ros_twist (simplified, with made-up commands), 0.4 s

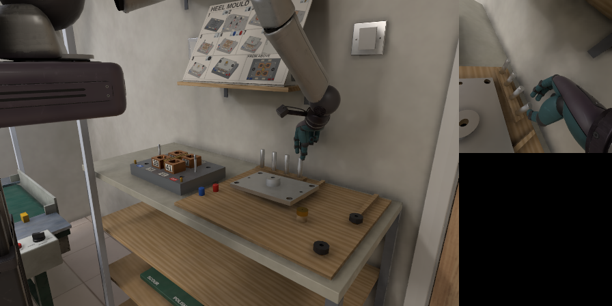R 714 19 106, 11 13 -99, 61 77 17, 28, tips 15 25 124, 24 68 125, 6 68 126, -10 40 67, -21 39 60. Base. Camera -9 -557 380, 58 76 -29, 80 -60 -1

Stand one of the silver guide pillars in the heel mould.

twist: {linear: {x: -0.002, y: 0.001, z: -0.060}, angular: {x: 0.01, y: -0.01, z: -0.02}}
gripper: {position: 0.028}
thumb: {thumb_x: 0.000, thumb_y: 0.000, thumb_z: 0.000}
index: {index_x: 0.000, index_y: 0.000, index_z: 0.000}
middle: {middle_x: 0.000, middle_y: 0.000, middle_z: 0.000}
ring: {ring_x: 0.000, ring_y: 0.000, ring_z: 0.000}
little: {little_x: 0.000, little_y: 0.000, little_z: 0.000}
cmd_vel: {linear: {x: 0.000, y: 0.000}, angular: {z: 0.000}}
